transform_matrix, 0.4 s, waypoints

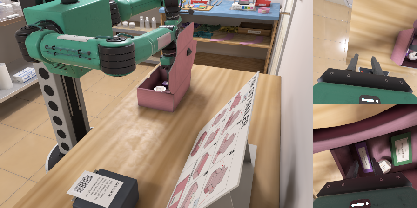R 502 72 50, 10 3 -99, -7 -100 -4, 42. L 435 288 143, 14 0 -99, 3 -100 0, 40. Base. Camera 858 -883 567, -36 76 -54, 91 41 -3
right matrix: 0.993 -0.067 0.098 0.502 -0.070 -0.997 0.034 0.072 0.096 -0.041 -0.995 0.050; gripper: 0.042
left matrix: 0.989 0.032 0.141 0.435 0.032 -0.999 0.005 0.288 0.142 0.000 -0.990 0.143; gripper: 0.040
base: 0.000 0.000 0.000

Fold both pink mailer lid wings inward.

right matrix: 0.938 -0.348 -0.006 0.486 -0.344 -0.930 0.125 0.051 -0.049 -0.116 -0.992 0.126
left matrix: 0.989 0.032 0.142 0.435 0.032 -0.999 0.006 0.288 0.142 -0.002 -0.990 0.143
